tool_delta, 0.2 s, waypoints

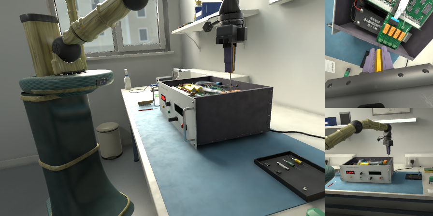R 208 58 607, 0 100 0, 61 0 79, 15. Camera 307, -2 27 96, 100 8 0

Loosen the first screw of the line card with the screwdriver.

R501500502500500495486
